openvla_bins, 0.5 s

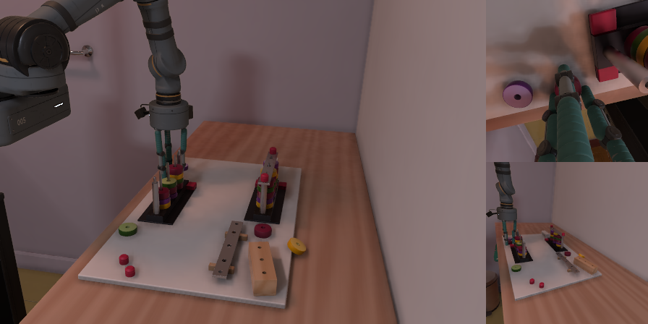R -196 31 1175, -3 92 38, 34 37 -87, 35. Base. Camera 504, 3 -93 -38

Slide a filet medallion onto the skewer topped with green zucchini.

129 118 124 128 128 128 53 128 128 128
